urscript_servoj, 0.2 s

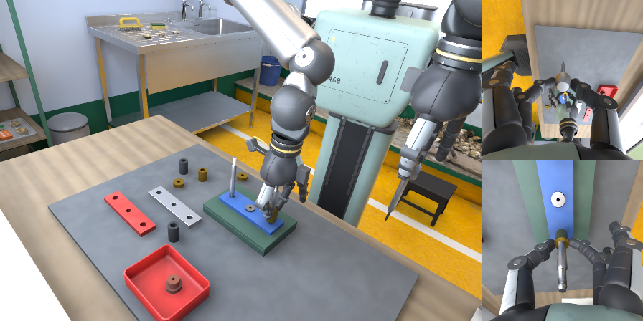R joints 117 4 -119 90 -64 29 3, 523 10 92, -3 -1 -100, -99 12 3, 18, tips 0 -20 144, 23 78 145, 0 16 146, -23 77 146. L joints 148 28 -131 99 -75 47 -39, 518 214 295, 1 -1 -100, 99 -13 1, 20, tips 0 20 144, 23 -78 145, 0 -18 146, -23 -78 145. Torso joints 672. Base. Camera 998 221 532, -71 -46 -54, -59 81 8
servoj([2.0507, 0.0618, -2.0723, 1.5758, -1.1103, 0.4995, 0.0503]) # right
rq_move(218) # right
set_thumb([0.000, -0.020, 0.144]) # right
set_index([0.023, 0.078, 0.145]) # right
set_middle([0.000, 0.016, 0.146]) # right
set_ring([-0.023, 0.077, 0.146]) # right
servoj([2.5843, 0.4866, -2.2916, 1.7215, -1.3101, 0.8154, -0.6801]) # left
rq_move(214) # left
set_thumb([0.000, 0.020, 0.144]) # left
set_index([0.023, -0.078, 0.145]) # left
set_middle([0.000, -0.018, 0.146]) # left
set_ring([-0.023, -0.078, 0.145]) # left
set_torso([0.672])
set_base([0.000, 0.000, 0.0000])

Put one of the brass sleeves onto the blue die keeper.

servoj([2.0345, 0.0622, -2.0768, 1.5793, -1.1019, 0.4805, 0.0544]) # right
rq_move(247) # right
set_thumb([0.000, -0.013, 0.142]) # right
set_middle([0.000, 0.004, 0.141]) # right
servoj([2.5857, 0.4872, -2.2911, 1.7226, -1.3108, 0.8159, -0.6799]) # left
rq_move(244) # left
set_thumb([0.000, 0.008, 0.140]) # left
set_index([0.023, -0.079, 0.145]) # left
set_middle([0.000, 0.001, 0.139]) # left
set_ring([-0.023, -0.079, 0.145]) # left
set_base([0.000, 0.000, 0.0001])
